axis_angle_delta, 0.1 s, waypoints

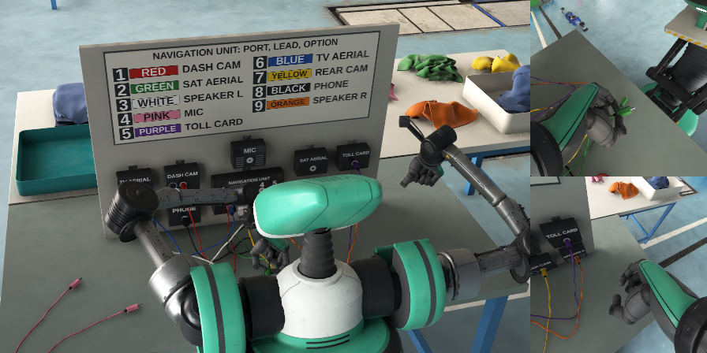R 457 -391 257, 12 40 -91, 62 -75 -25, 9, tips 18 30 106, 17 65 108, 7 43 74, -10 40 66, -22 39 59. L 372 6 96, -27 24 -93, 27 95 16, 1, tips 18 -35 105, 19 -57 107, 7 -45 62, -10 -43 56, -22 -42 51. Base. Camera -833 367 1272, 79 -23 -57, -25 -97 3

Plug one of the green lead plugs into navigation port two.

right position: -0.1 0.0 0.0; gripper: 1.0; thumb: 0.0 0.0 0.0; index: 0.1 0.0 0.0; middle: 0.0 0.1 -0.1; ring: 0.0 0.0 -0.1; little: 0.0 0.0 0.0
left position: 1.6 0.1 1.5; rotation: 0.25 -0.11 -0.96 13.5; gripper: 0.0; thumb: 0.3 -1.6 -0.9; index: 0.3 1.4 -0.8; middle: 0.0 0.0 0.0; ring: 0.0 0.0 0.0; little: 0.1 0.1 0.0
base: -0.1 0.0 0.0
